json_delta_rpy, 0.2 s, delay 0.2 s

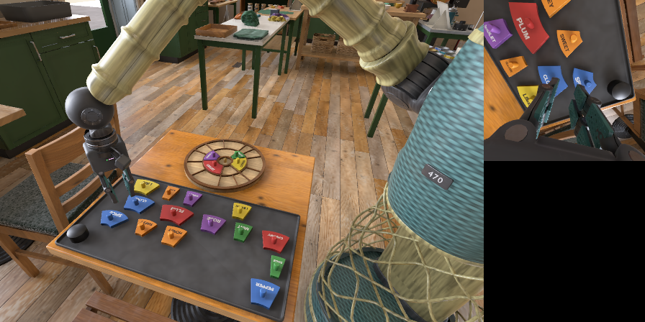R 854 -329 830, -1 0 -100, 97 24 -1, 30. Base. Camera 742 229 1299, -30 -74 -61, -93 36 3

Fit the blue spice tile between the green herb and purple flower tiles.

{"arm": {"position": {"x": 9.1, "y": 3.9, "z": -10.8}}}
